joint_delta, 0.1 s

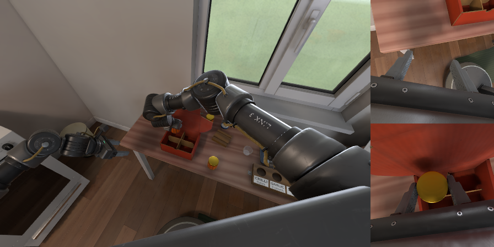R joints 85 -12 -122 62 -72 -24 21, 636 -55 152, 49 -30 -82, -53 -85 0, 55. L joints 42 47 -51 104 -61 -19 -113, 531 226 156, 33 -48 -82, -82 -57 0, 74. Torso joints 851. Base. Camera 126 -15 763, 63 -12 -77, -19 -98 0

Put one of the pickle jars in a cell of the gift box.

R501501501503499499501494 L500500500501500500500500 B500500500
